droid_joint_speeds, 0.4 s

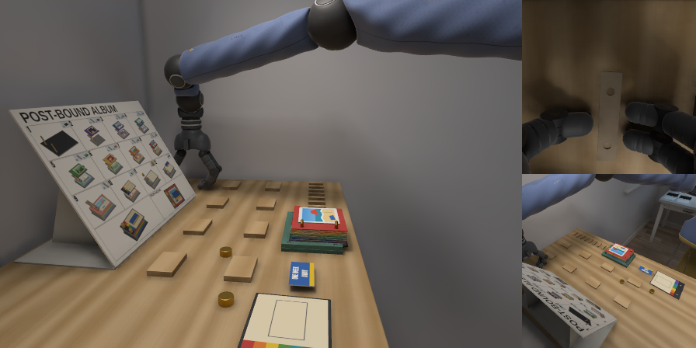R joints 103 23 -137 41 -70 38 -86, 1030 -465 3, -1 0 -100, -96 -29 0, 30, tips 0 -27 159, 15 25 160, -15 25 160. Torso joints 594. Base. Camera 347 365 295, 46 -85 -23, -88 -48 -1

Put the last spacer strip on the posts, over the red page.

[-0.02, -0.01, 0.00, -0.01, 0.01, 0.00, 0.00, 0.81, 0.000, 0.004, 0.001, 0.000, -0.002, 0.002, 0.000, -0.005, 0.002, -0.001, 0.000, 0.000, 0.000]
